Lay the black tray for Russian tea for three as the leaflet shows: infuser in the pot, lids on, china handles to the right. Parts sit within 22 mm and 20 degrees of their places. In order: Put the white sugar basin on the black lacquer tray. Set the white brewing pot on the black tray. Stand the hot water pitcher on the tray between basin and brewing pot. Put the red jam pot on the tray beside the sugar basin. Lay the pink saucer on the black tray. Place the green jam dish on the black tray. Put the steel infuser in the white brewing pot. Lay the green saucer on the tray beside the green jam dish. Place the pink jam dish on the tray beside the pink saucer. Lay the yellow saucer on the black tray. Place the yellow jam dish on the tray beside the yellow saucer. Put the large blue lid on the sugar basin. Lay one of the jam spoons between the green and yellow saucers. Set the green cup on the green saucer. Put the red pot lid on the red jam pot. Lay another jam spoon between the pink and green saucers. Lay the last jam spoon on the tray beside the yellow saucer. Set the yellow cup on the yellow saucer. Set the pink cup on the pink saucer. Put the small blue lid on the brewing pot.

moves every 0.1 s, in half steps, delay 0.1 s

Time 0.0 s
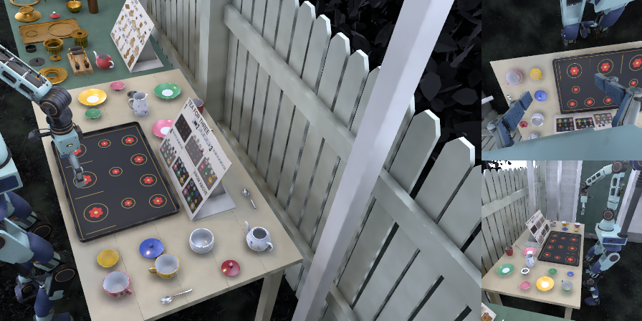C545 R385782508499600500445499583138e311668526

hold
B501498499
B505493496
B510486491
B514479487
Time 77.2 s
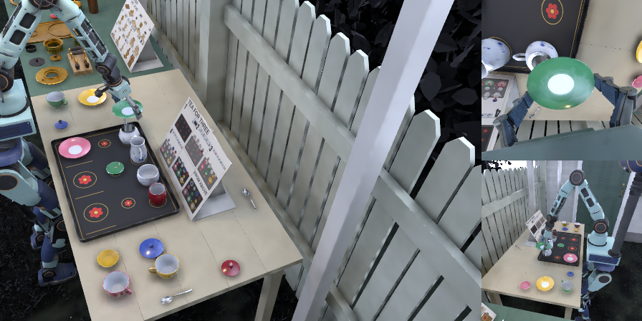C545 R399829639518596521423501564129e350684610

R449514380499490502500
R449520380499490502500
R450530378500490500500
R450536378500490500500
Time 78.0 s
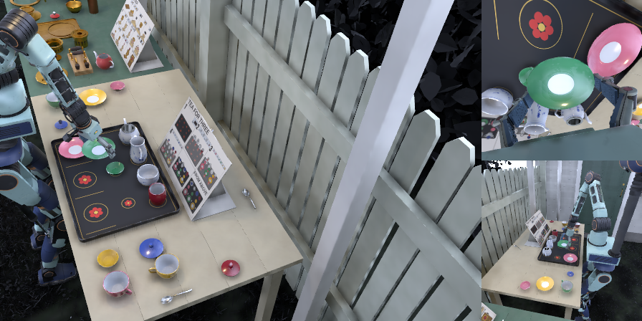C545 R378842592514596524414500551129e346690563

R459542407497494501500
R466534423
R477524447497498501500
R484514468
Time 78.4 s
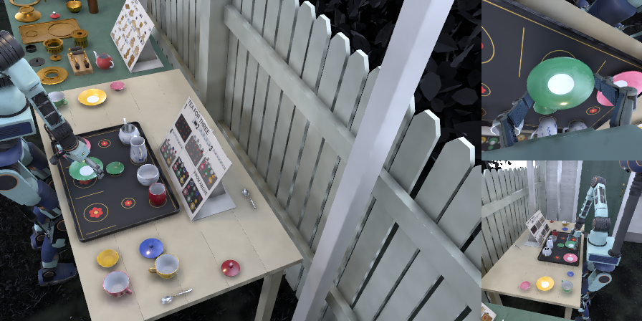C545 R370850573513596524412500548129e340698546

R494506484
R498502495
hold
hold
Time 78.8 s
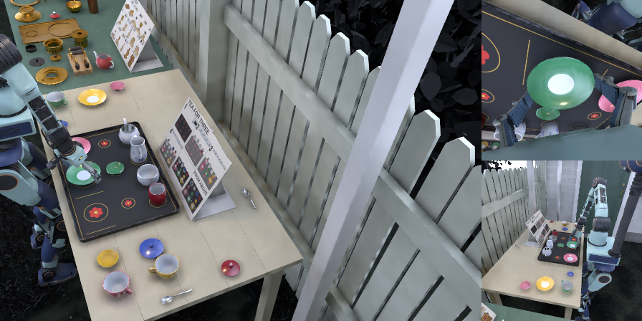C545 R369852570513596523412500547129e338700543

R498508504502500501500
R498516508
R498526508
R498528504502500501500
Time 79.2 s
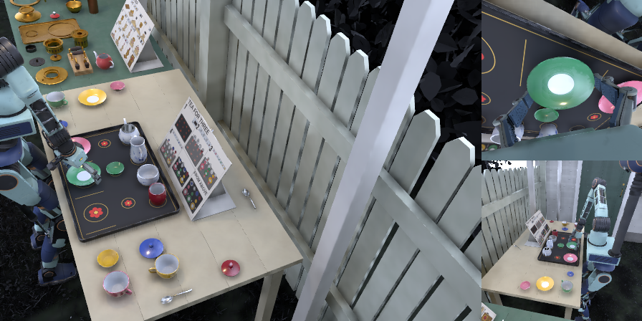C545 R369854571513596524412500547129e339701542

R500522500
R500514500500500500510
hold
hold
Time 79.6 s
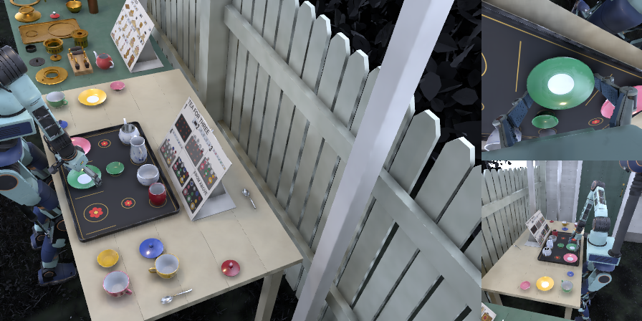C545 R368859572512596525412499547137e342707539

hold
hold
hold
R500490500
R501478503
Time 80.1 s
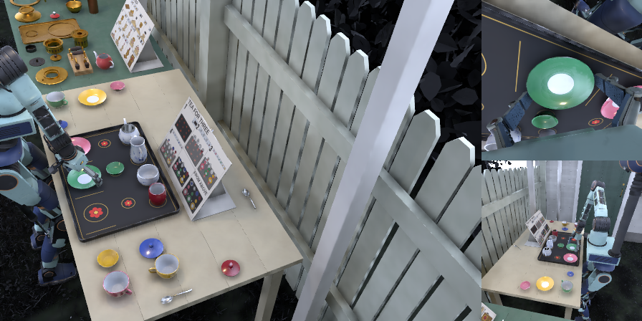C545 R368858571512596525412499547138e342706540

R505462513
R509450527
R518448555497500501500
R529450583
